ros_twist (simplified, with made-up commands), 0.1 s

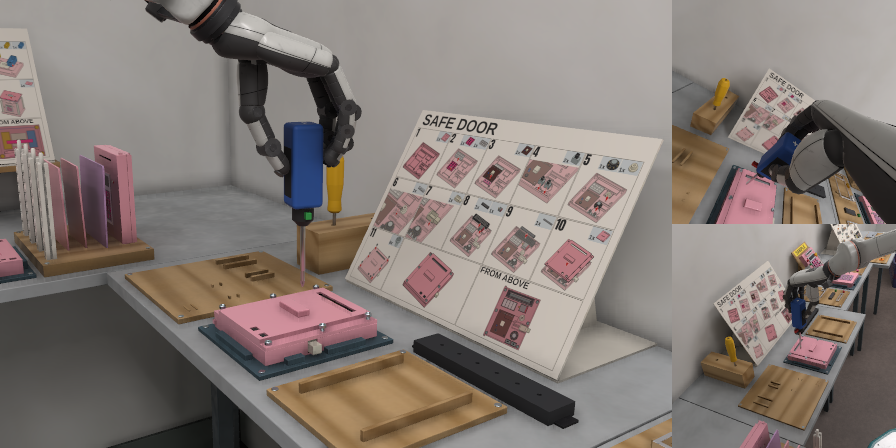R 299 -530 222, 10 -17 -98, 41 -89 19, 37, tips 23 38 176, 30 96 177, 6 96 178, -18 91 173, -40 94 155. Base. Camera -609 -557 362, 97 -2 -25, -2 -100 1

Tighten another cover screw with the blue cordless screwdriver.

twist: {linear: {x: 0.114, y: -0.036, z: -0.004}, angular: {x: -0.04, y: 0.08, z: -0.21}}
gripper: {position: 0.022}
thumb: {thumb_x: 0.000, thumb_y: 0.000, thumb_z: 0.000}
index: {index_x: 0.000, index_y: 0.000, index_z: 0.000}
middle: {middle_x: 0.000, middle_y: 0.000, middle_z: 0.000}
ring: {ring_x: 0.000, ring_y: 0.000, ring_z: 0.000}
little: {little_x: 0.000, little_y: 0.000, little_z: 0.000}
cmd_vel: {linear: {x: 0.000, y: 0.000}, angular: {z: 0.00}}
